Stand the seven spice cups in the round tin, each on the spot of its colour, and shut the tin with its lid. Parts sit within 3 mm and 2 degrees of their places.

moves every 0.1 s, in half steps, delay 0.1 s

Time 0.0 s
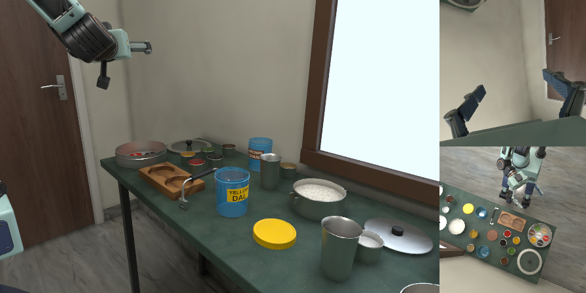C518 R428495456485507599402511485138e388428351

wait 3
R501500502
R501498502500500500460e505500493
R504490500498498496460e501500484
R510482497494494489460e495500482
R529484499493492481460
R547492500490488476460
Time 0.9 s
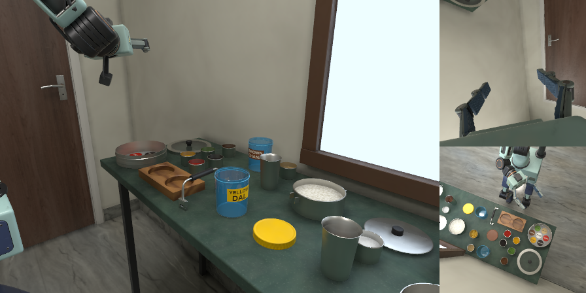C518 R431492456482511598404518480098e389428349

R565508500488486472460
R572520499486486469460
R576528499485484467460
R575532497486484469462
R574536500486486469500
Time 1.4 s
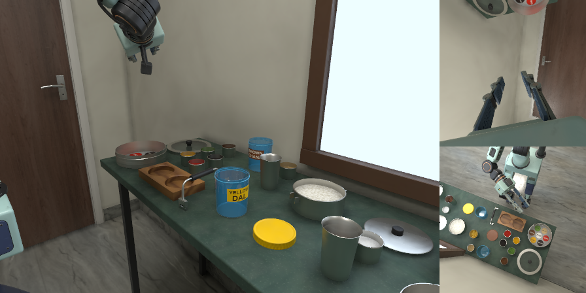C518 R448496455474528592415539464033e402429360

R572536499488486468500
R570538500488484468500
R570540500486484469500
R572540499486486469500
R571540497486486469500
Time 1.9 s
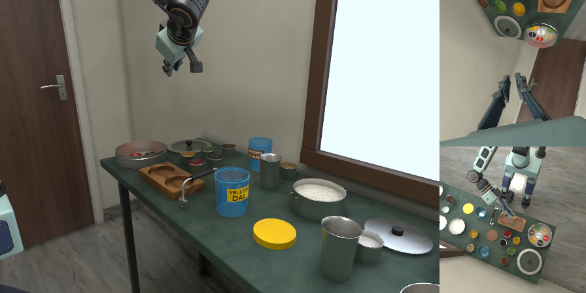C518 R468507455472548583437556447017e416434371

R569540498488486468500
R568540501488486468500
R568542501486486469500
R569542498486486469500
R569542498487486466500
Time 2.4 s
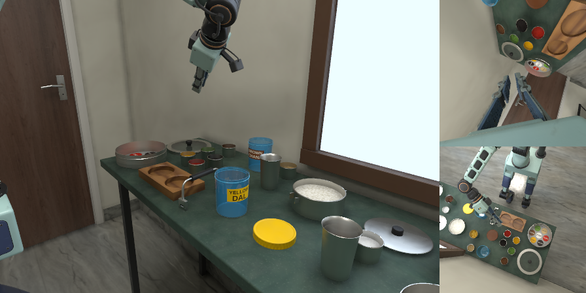C518 R488518455477565572464563432017e427441380

R569542498487486466500
R569542498486486469500
R569542498486486469500
R569542498487484466500
R568542501487484466500
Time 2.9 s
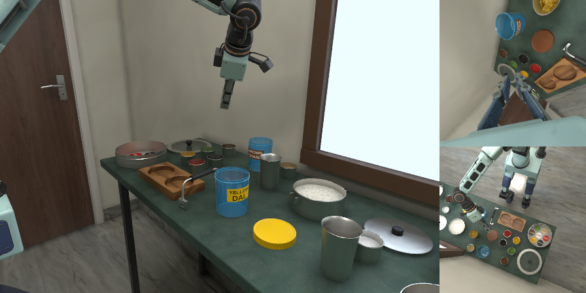C518 R507530455489579561494560420017e436449387

R568544501486486469500
R567544499486486469500
R567542499488486468500
R569544498487486466500e517532527
R569546498487486466500
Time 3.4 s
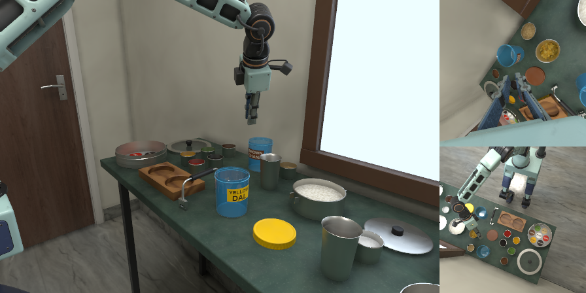C518 R526542455506586550523547415017e443458393

R565546500486484469500
R568546496486486469500
R568548496487486466500
R563548499487484466500
R561548500488484468500
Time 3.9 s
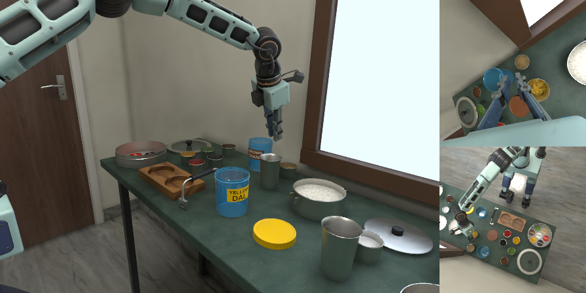C518 R546556454527587540550523416017e448468398

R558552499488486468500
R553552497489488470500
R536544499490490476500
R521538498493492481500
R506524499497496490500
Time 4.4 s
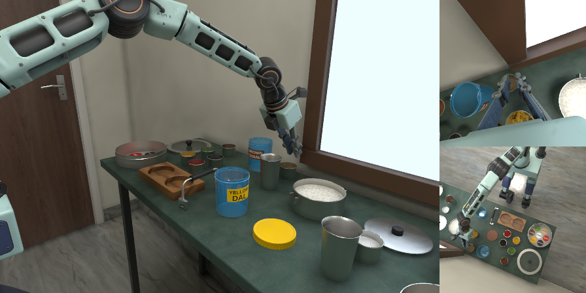C518 R558568454543583536562502421017e452476401

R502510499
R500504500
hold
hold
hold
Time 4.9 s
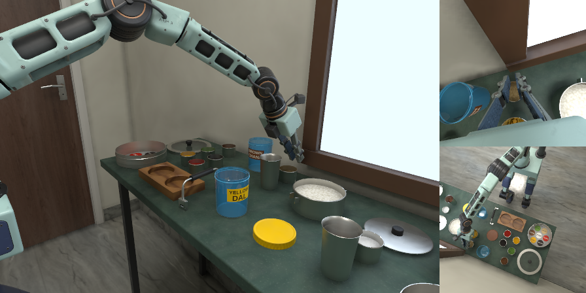C518 R558571454545582536563500422017e453477401

R500514500
R499528498
R501534497
R502530499
R500522500
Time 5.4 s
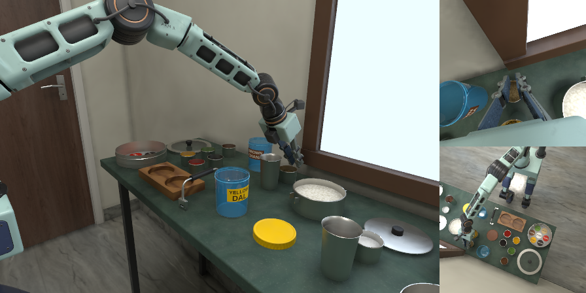C518 R559576454545582536562500422017e454479401

R497522499
R496522500499500503484
hold
hold
hold
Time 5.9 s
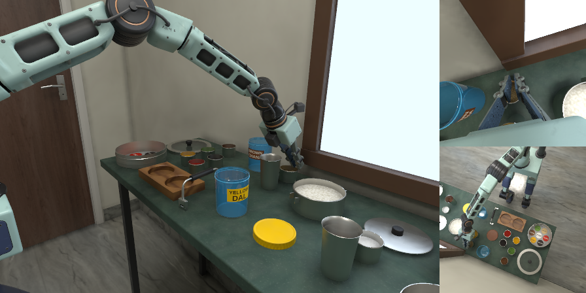C518 R559577453546581536562499422000e454480401

hold
hold
hold
hold
R494494505
R494472505500498504510
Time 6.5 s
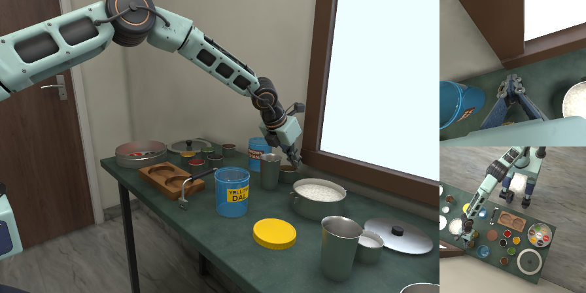C518 R558576454545582536563500422000e454479401

R501462502500496500500
R500470496498490501500
R502484495498482501500
R502488495498474501500e519502476
R502492490498470501500
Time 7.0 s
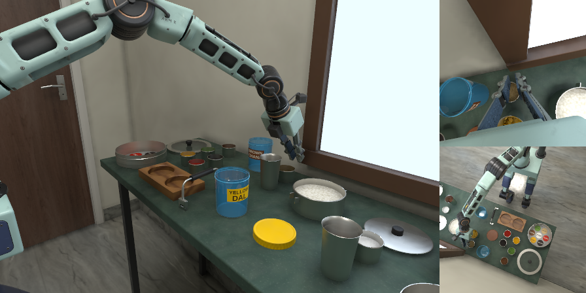C518 R559569453539583541572499431016e456477397

R502496490497470504500
R501500488497470504500
R499504489498470501500
R501506493498470501500
R500510496499472503500
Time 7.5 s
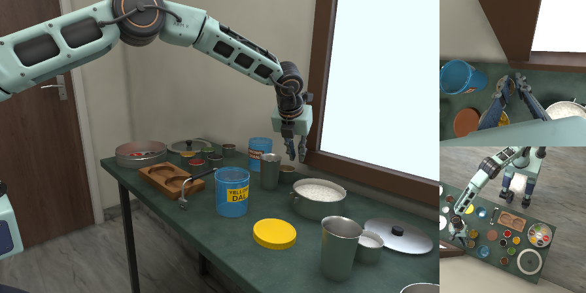C518 R559570450523584548590499457016e463482389

R499512498499480503500
R500508500498486501500
R500506500
R500508500
hold
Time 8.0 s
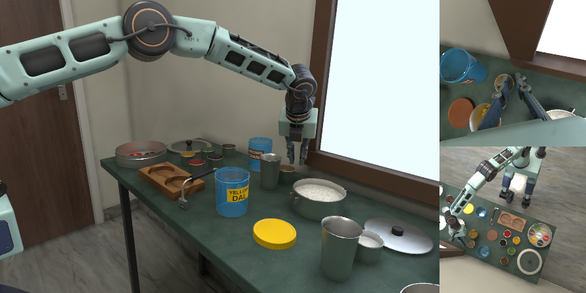C518 R559572450518585549594500465016e466488387

hold
hold
R497512504
R496522505
R497528504
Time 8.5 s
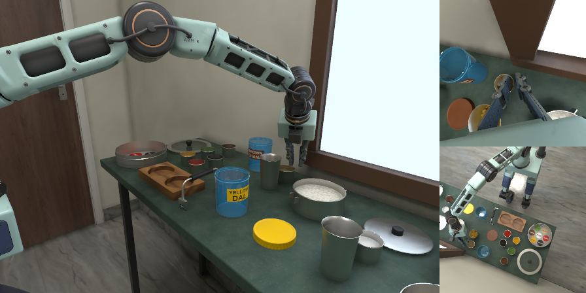C518 R558574450518585549594500465016e466489388

R498526501
R500518500
R500510500
hold
hold
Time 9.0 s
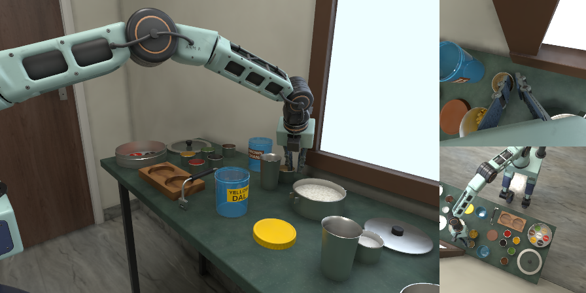C518 R558579451519585549594500465016e467490388

R500500500500500500484
hold
hold
hold
hold
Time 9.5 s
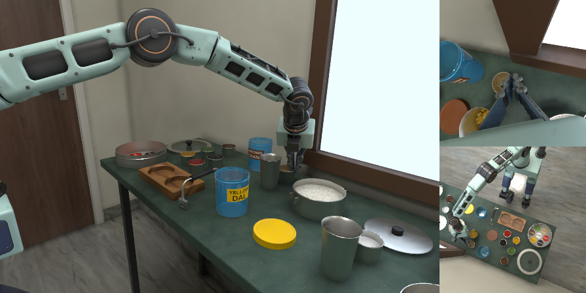C518 R558579451519585549594500465004e467491388

hold
hold
hold
R500474500
R498446501
R495414503500502500500
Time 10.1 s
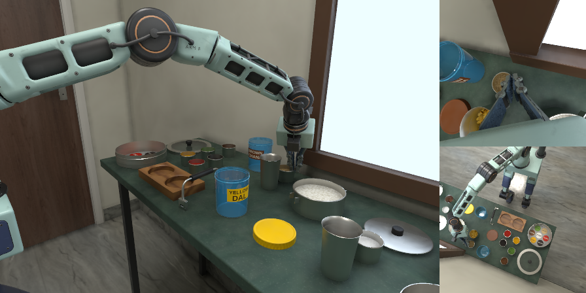C518 R558575451519585549594500465003e466487388

R488402504
R476396506500504500500
R463398510
R441416517501502502500
R423438524499504503500e432422513
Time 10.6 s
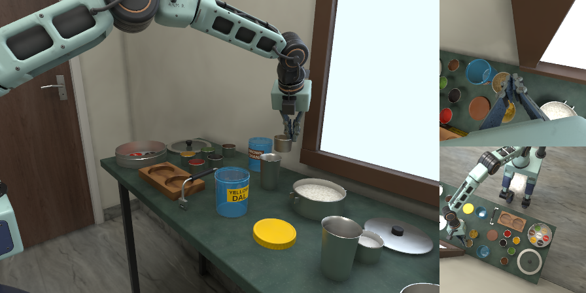C518 R551548453521585549593499462003e455468387

R407464530e422424515
R399484532500502500500e423432508
R396500529500504500500e427440502
R396506529
R395510532499502503500
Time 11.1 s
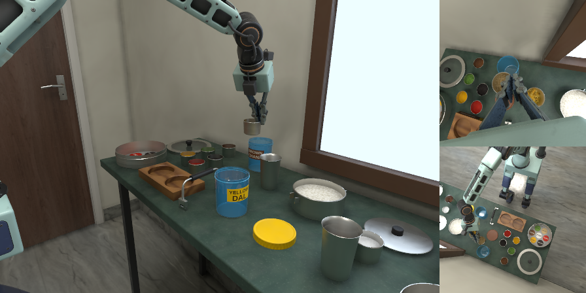C518 R524542460522584549591499459003e434450389

R397510531499504503500
R395508532
R395508532498502501500
R397510531498502501500
R395510532500504500500
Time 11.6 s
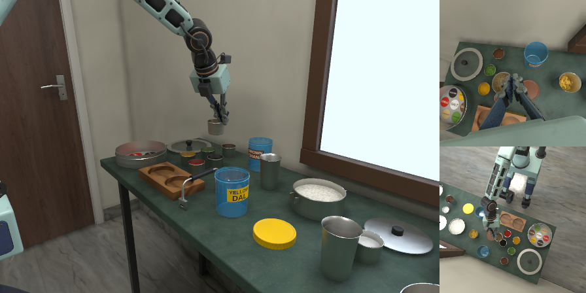C518 R495545469523585548590500456003e418441389

R395508532501504502500
R395508532
R397508531498502501500
R395508532498504501500
R393508533
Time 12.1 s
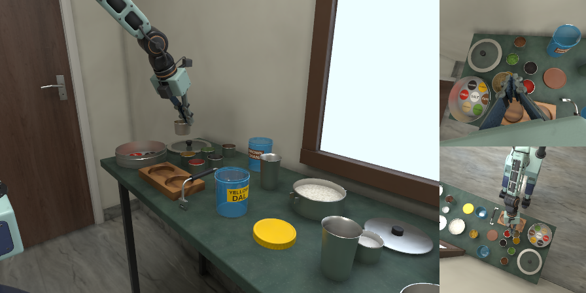C518 R466547477525585547589500453003e402437390

R397508531500502500500
R395510532501504502500
R395512532501504502500e423506517
R393516533500504500500e418512520
R393518533e420516519
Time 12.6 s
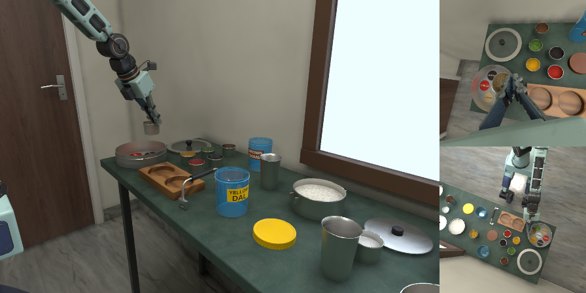C518 R438550486526585546587500450003e383438394

R397528531500502500500e422522523
R405538529e430528525
R432546522502502499500e453528527
R463546510e476522524
R486530503501500502500
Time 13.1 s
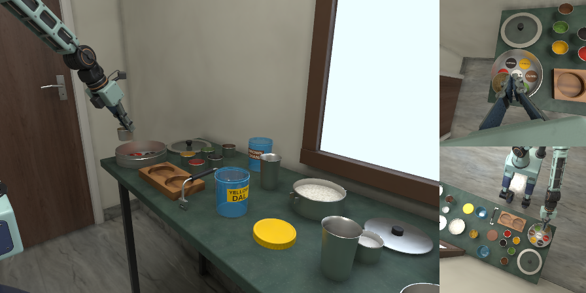C518 R414561493528585545585499448003e366445400

R496512500
hold
R500500500
hold
hold
R503512501
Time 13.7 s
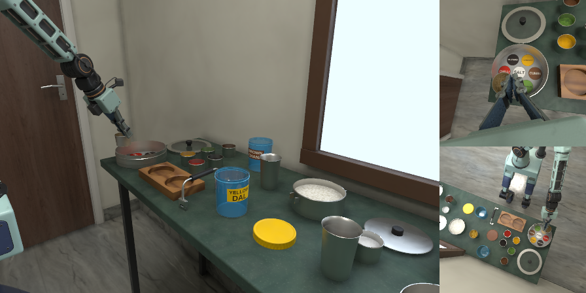C518 R413563493527585545585500448003e367446401

R504526500497500499500
R503538501
R500544500
R500546500
R499542498
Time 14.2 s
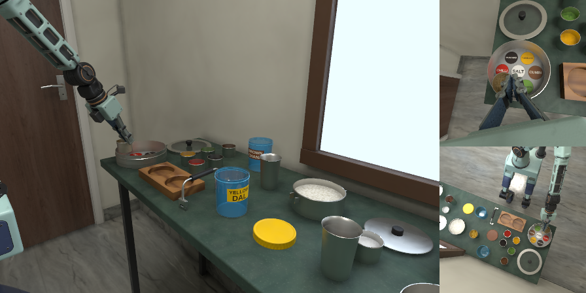C518 R414572493528585544585499448003e368450408

R499532498
R500520500
R500510500
R500504500500500500510
R500502500500500500507
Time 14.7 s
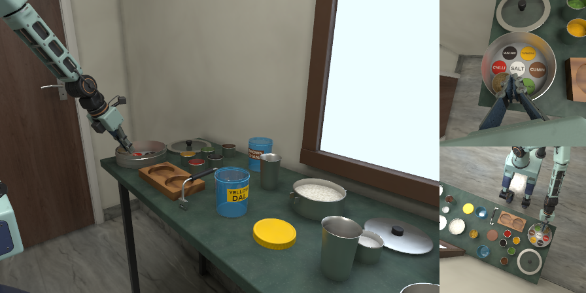C518 R414578493528585545585499448003e369452411

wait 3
R500500500
hold
hold
R500476500
R503450501500500500503
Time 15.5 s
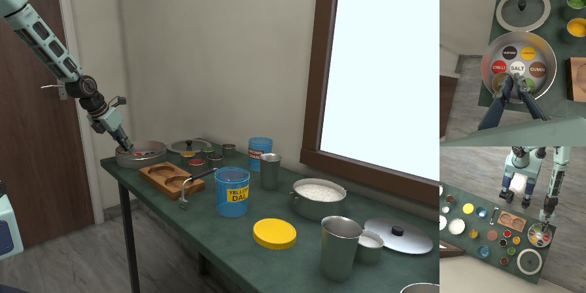C518 R414577493528585545585499448013e369451409

R518432500
R542432503
R573446505502500499500
R597464504
R608478505502500499500
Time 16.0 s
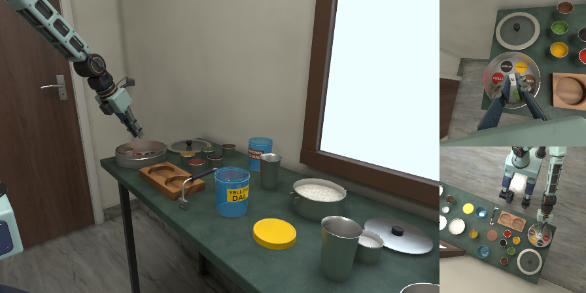C518 R428561494528585545585499448016e378445403

R610490504502500499500
R607496506
R608500505504500498500
R610504504
R607508503
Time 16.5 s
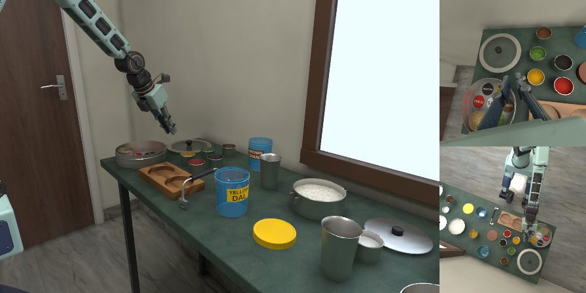C518 R459560495529584547585499448016e401447406

R606512504502500499500
R606516504504500498500
R607524506
R597532504
R567540503502500499500
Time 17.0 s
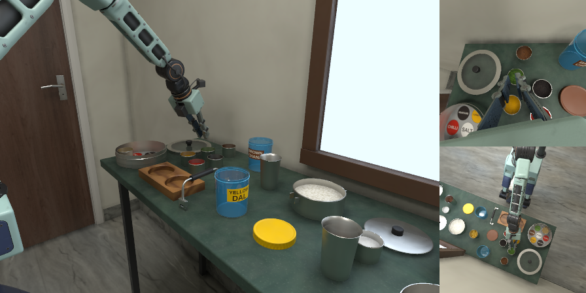C518 R488566497529583548586500448016e423456408

R537540501504500498500
R514528502
R504514500
hold
hold
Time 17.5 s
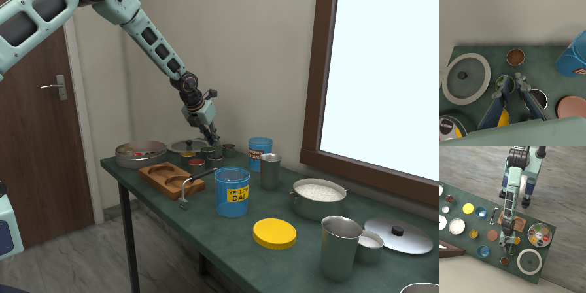C518 R493572497530582549586500448016e429461409

hold
R497512499
R497522499
R500528500
R500524500
R498518501
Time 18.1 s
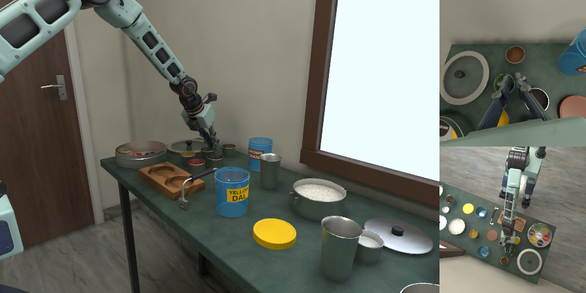C518 R492577497530582549585500448016e431463410

R498510501
R500506500
hold
hold
R500500500500500500484
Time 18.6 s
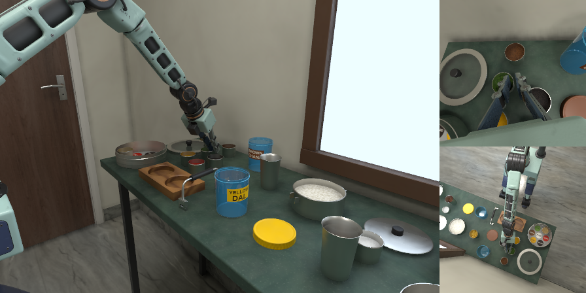C518 R492579497530582549586500448016e432464410

hold
hold
hold
hold
hold
